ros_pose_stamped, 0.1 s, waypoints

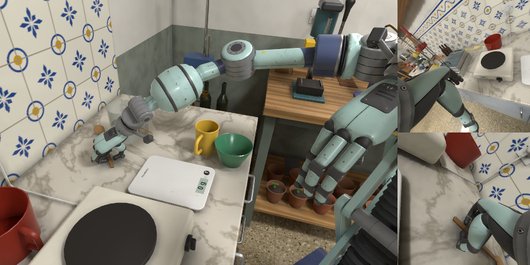R 674 -586 -2, -2 -31 -95, 100 -5 0, 9, tips 17 29 106, 18 62 108, 6 43 74, -10 40 66. L 453 -34 320, 0 0 -100, -100 0 0, 96, tips 15 12 123, 21 -106 124, 4 -106 125, -13 -107 122. Camera 768 108 567, -43 -70 -56, -87 49 5
right_pose: {position: {x: 0.6735, y: -0.5863, z: -0.0017}, orientation: {x: 0.714, y: 0.682, z: -0.113, w: 0.107}}
right_gripper: {position: 0.0085}
right_thumb: {thumb_x: 0.0170, thumb_y: 0.0291, thumb_z: 0.1062}
right_index: {index_x: 0.0179, index_y: 0.0618, index_z: 0.1078}
right_middle: {middle_x: 0.0059, middle_y: 0.0434, middle_z: 0.0743}
right_ring: {ring_x: -0.0100, ring_y: 0.0402, ring_z: 0.0664}
left_pose: {position: {x: 0.4530, y: -0.0339, z: 0.3199}, orientation: {x: -0.708, y: 0.706, z: 0.000, w: 0.001}}
left_gripper: {position: 0.0960}
left_thumb: {thumb_x: 0.0151, thumb_y: 0.0120, thumb_z: 0.1231}
left_index: {index_x: 0.0211, index_y: -0.1057, index_z: 0.1242}
left_middle: {middle_x: 0.0040, middle_y: -0.1062, middle_z: 0.1253}
left_ring: {ring_x: -0.0125, ring_y: -0.1069, ring_z: 0.1216}

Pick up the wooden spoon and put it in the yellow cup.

right_pose: {position: {x: 0.6739, y: -0.5862, z: -0.0016}, orientation: {x: 0.715, y: 0.682, z: -0.110, w: 0.110}}
right_gripper: {position: 0.0016}
right_thumb: {thumb_x: 0.0180, thumb_y: 0.0337, thumb_z: 0.1062}
right_index: {index_x: 0.0190, index_y: 0.0553, index_z: 0.1078}
right_middle: {middle_x: 0.0058, middle_y: 0.0435, middle_z: 0.0746}
right_ring: {ring_x: -0.0100, ring_y: 0.0396, ring_z: 0.0658}
left_pose: {position: {x: 0.4527, y: -0.0333, z: 0.3196}, orientation: {x: -0.708, y: 0.706, z: 0.000, w: 0.001}}
